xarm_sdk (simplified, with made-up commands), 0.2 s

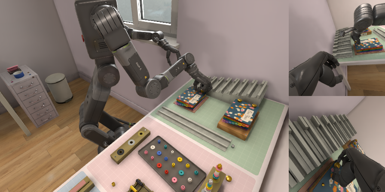R 483 -233 39, -6 -16 -99, 75 -66 6, 7, tips 17 32 106, 18 62 107, 6 45 63, -10 43 56, -22 42 51. L 432 56 112, -6 -37 -93, -80 58 -18, 31, tips 15 -24 124, 21 -70 125, 4 -69 125, -12 -70 122, -28 -72 109. Base. Camera -50 -902 644, 20 77 -60, 95 -30 -7
right.set_servo_cartesian([482.7, -232.8, 39.2, 176.6, 9.0, 48.2])
right.set_gripper_position(60)
right.move_thumb(16.8, 31.9, 106.0)
right.move_index(18.0, 62.4, 107.3)
right.move_middle(6.5, 44.9, 62.7)
right.move_ring(-9.8, 43.0, 56.4)
right.move_little(-22.0, 41.8, 50.7)
left.set_servo_cartesian([432.4, 55.9, 112.3, -169.2, -19.5, -129.6])
left.set_gripper_position(274)
left.move_thumb(15.2, -23.7, 123.9)
left.move_index(20.9, -69.9, 125.4)
left.move_middle(4.2, -69.5, 125.1)
left.move_ring(-12.5, -70.3, 121.6)
left.move_little(-27.6, -72.4, 109.0)
base.move(0.0, 0.0, 0.0)

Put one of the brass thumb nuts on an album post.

right.set_servo_cartesian([483.9, -233.0, 39.2, 176.9, 8.6, 55.8])
right.set_gripper_position(71)
right.move_thumb(16.9, 31.0, 105.9)
right.move_index(18.0, 63.1, 107.1)
right.move_middle(6.5, 44.9, 63.3)
right.move_ring(-9.9, 42.4, 56.9)
right.move_little(-21.7, 41.8, 50.5)
left.set_servo_cartesian([432.7, 56.2, 112.3, -169.2, -19.5, -129.6])
left.move_index(20.9, -70.3, 125.1)
left.move_middle(4.2, -69.9, 125.4)
left.move_little(-27.5, -72.3, 109.0)
base.move(0.1, -0.1, 0.0)
